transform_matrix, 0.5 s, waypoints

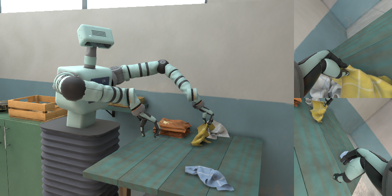R 462 -137 952, 0 0 -100, 92 40 0, 40, tips 13 13 104, 18 66 105, 4 66 105. L 645 319 915, 1 0 -100, -92 -40 -1, 0, tips 10 -31 105, 18 -40 105, 3 -40 106. Base. Camera 920 -1264 1324, -38 91 -16, 92 39 3
right matrix: -0.401 0.916 0.003 0.462 0.916 0.401 -0.002 -0.137 -0.003 0.002 -1.000 0.952; gripper: 0.040; thumb: 0.013 0.013 0.104; index: 0.018 0.066 0.105; middle: 0.004 0.066 0.105
left matrix: 0.395 -0.919 0.009 0.645 -0.919 -0.395 -0.002 0.319 0.005 -0.008 -1.000 0.915; gripper: 0.000; thumb: 0.010 -0.031 0.105; index: 0.018 -0.040 0.105; middle: 0.003 -0.040 0.106
base: 0.000 0.000 0.000

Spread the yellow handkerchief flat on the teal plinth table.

right index: 0.018 0.065 0.106; middle: 0.004 0.065 0.105
left matrix: 0.266 -0.964 0.006 0.614 -0.964 -0.266 -0.002 0.276 0.004 -0.005 -1.000 0.974; thumb: 0.019 -0.072 0.080; index: 0.013 -0.014 0.088; middle: 0.005 -0.025 0.096
